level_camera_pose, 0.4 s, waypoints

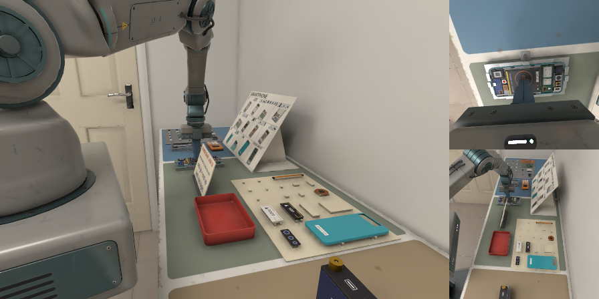R -104 285 859, 0 100 0, 97 0 25, 0. Base. Camera 323, 0 29 96, 100 -1 0
R474571465500600500597500525000 B500500500

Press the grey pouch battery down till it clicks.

R474572465500600500597500525000
